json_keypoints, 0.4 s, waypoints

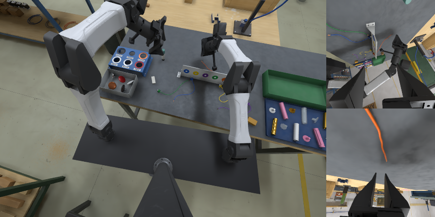R 694 -161 36, 62 26 -74, -39 92 0, 20. L 500 93 239, 20 -77 -60, 96 4 27, 75. Camera 9 9 680, 36 6 -93, 16 -99 0
{"right": {"points": [619.5, -191.6, 124.9, 701.7, -179.0, 36.1, 686.3, -142.3, 35.9]}, "left": {"points": [475.6, 185.5, 311.0, 545.3, 94.5, 251.6, 454.0, 91.0, 225.7]}}

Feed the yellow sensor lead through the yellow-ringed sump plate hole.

{"right": {"points": [608.7, -190.9, 142.9, 689.3, -178.9, 52.6, 674.0, -142.1, 52.6]}, "left": {"points": [475.5, 185.2, 310.9, 545.2, 94.2, 251.5, 453.8, 90.8, 225.7]}}
